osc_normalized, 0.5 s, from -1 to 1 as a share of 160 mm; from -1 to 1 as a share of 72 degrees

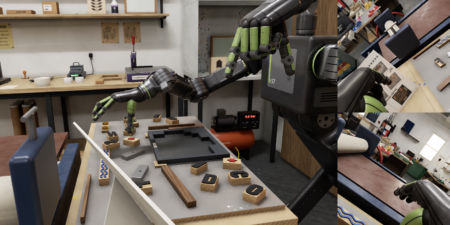R 674 3 116, 44 16 -88, 89 8 46, 96, tips 15 -12 123, 21 106 124, 4 106 125, -13 107 122, -28 104 102. L 406 431 323, 0 0 -100, -100 0 0, 72, tips 15 12 123, 15 -105 124, 6 -44 74, -10 -40 66, -22 -38 60. Base. Camera 657 906 386, -17 -95 -26, -98 18 -2

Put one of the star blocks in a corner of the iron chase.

[-0.145, -0.391, -0.066, 0.042, 0.229, -0.340, -1.00, 0.000, 0.000, 0.000, 0.000, 0.000, 0.000, 0.000, 0.000, 0.000, 0.000, 0.000, 0.000, 0.000, 0.000, 0.000, 0.000, 0.000, 0.000, 0.000, 0.000, 0.000, -0.49, 0.000, 0.000, 0.000, 0.000, 0.000, 0.000, 0.000, 0.000, 0.000, 0.000, 0.000, 0.000, 0.000, 0.000, 0.000, 0.000, 0.000, 0.000]
